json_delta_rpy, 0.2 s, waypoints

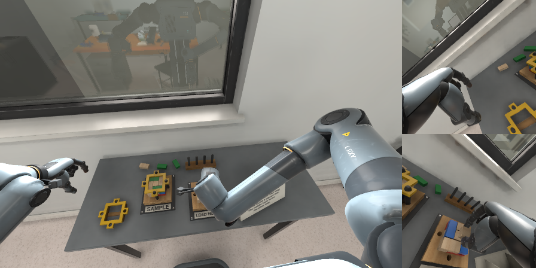R 409 -70 908, -1 0 -100, 97 -26 -1, 9, tips 16 27 123, 25 61 125, 6 45 63, -13 42 57. L 454 395 999, 0 -1 -100, -100 1 0, 41, tips 17 -7 123, 27 -85 125, 6 -44 74, -13 -40 67. Base. Camera 130 -10 1517, 68 -9 -72, -13 -99 0

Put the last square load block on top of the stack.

{"right": {"position": {"x": 2.1, "y": -0.2, "z": -8.1}, "rotation": {"roll": 0.2, "pitch": -0.3, "yaw": 0.0}, "grip": 0.00, "thumb": {"thumb_x": 3.1, "thumb_y": 13.1, "thumb_z": -3.1}, "index": {"index_x": -1.0, "index_y": -12.3, "index_z": -4.2}, "middle": {"middle_x": 0.0, "middle_y": 0.0, "middle_z": -0.1}, "ring": {"ring_x": 0.2, "ring_y": -0.7, "ring_z": 0.8}}, "left": {"position": {"x": 0.3, "y": -0.8, "z": 0.4}, "rotation": {"roll": 0.0, "pitch": -0.4, "yaw": 0.5}, "grip": 0.42, "thumb": {"thumb_x": 0.1, "thumb_y": -0.1, "thumb_z": 0.0}, "index": {"index_x": -0.5, "index_y": 0.4, "index_z": -0.1}, "middle": {"middle_x": 0.0, "middle_y": 0.0, "middle_z": 0.1}, "ring": {"ring_x": -0.1, "ring_y": -0.1, "ring_z": -0.5}}}
